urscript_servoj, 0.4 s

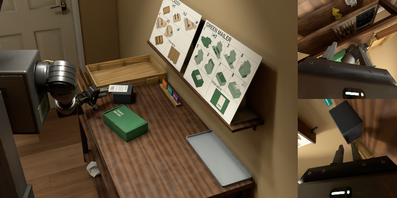R joints 34 -9 -16 34 60 -5 -55, 698 -329 861, 69 -69 -23, 3 34 -94, 24. L joints 56 24 -87 119 -44 -51 47, 432 -13 932, 40 -53 -75, 86 -6 50, 64. Torso joints 841. Base. Camera -1060 -572 1969, 84 -1 -55, -1 -100 0
servoj([0.5946, -0.1527, -0.2833, 0.5878, 1.0430, -0.0807, -0.9619]) # right
rq_move(199) # right
servoj([0.9764, 0.4270, -1.5260, 2.0815, -0.7695, -0.8973, 0.8274]) # left
rq_move(106) # left
set_torso([0.841])
set_base([0.000, 0.000, 0.0000])

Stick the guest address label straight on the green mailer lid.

servoj([0.7334, -0.1677, -0.0833, 0.3202, 0.9560, 0.1197, -0.9375]) # right
rq_move(255) # right
servoj([0.9767, 0.4266, -1.5261, 2.0819, -0.7703, -0.8975, 0.8283]) # left
set_base([0.000, 0.000, -0.0002])
